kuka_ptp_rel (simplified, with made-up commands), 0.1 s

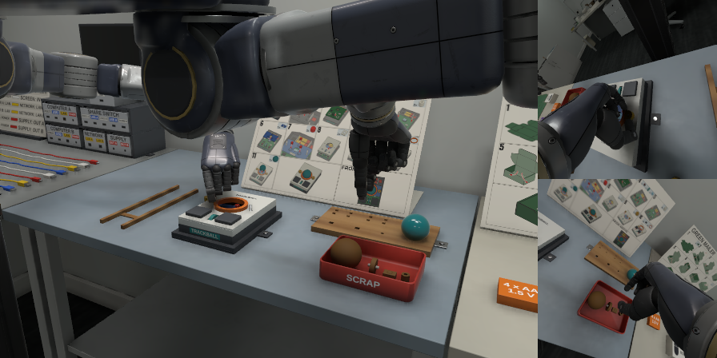R joints 97 100 -88 133 74 -56 45, 370 -294 154, 0 0 -100, 100 0 0, 12, tips 15 28 124, 15 66 126, 6 44 74, -10 40 66, -21 39 59. L joints 20 81 -95 70 119 -88 -100, 426 39 50, 0 0 -100, 84 54 1, 11, tips 18 -29 106, 17 -66 108, 7 -44 67, -10 -41 59, -22 -40 54. Torso joints 519. Base. Camera -270 -466 382, 83 45 -32, 48 -88 0

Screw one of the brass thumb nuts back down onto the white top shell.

R: PTP_REL {A1 -0.03, A2 -0.02, A3 -0.05, A4 0.00, A5 -0.07, A6 0.00, A7 0.04}
R: GRIP(12.2)
L: PTP_REL {A1 4.42, A2 -0.18, A3 -0.57, A4 5.64, A5 -2.53, A6 7.67, A7 10.68}
L: GRIP(11.0)
L: SET_middle({middle_x -1.0, middle_y 0.2, middle_z 2.6})
L: SET_little({little_x 0.5, little_y 1.9, little_z 0.9})
